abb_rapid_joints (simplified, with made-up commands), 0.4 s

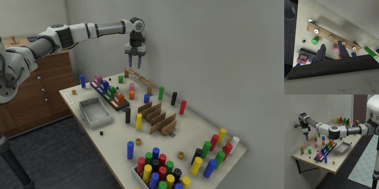R joints -63 93 85 66 89 96 124, 792 318 126, 0 -1 -100, 80 -61 0, 40. Torso joints 649. Base. Camera 433 -481 521, 39 73 -56, 90 -43 7
MoveAbsJ [-63.1,93.3,85.2,66.2,88.6,95.9,124.0], v10, fine, tool0;
g_MoveTo 39.8;
Set_torso [649.1];
Set_base [0.0,0.0,0.0];

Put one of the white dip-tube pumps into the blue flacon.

MoveAbsJ [-61.7,93.4,85.5,62.7,88.9,95.8,128.1], v40, fine, tool0;
Set_base [-0.1,-0.1,0.0];
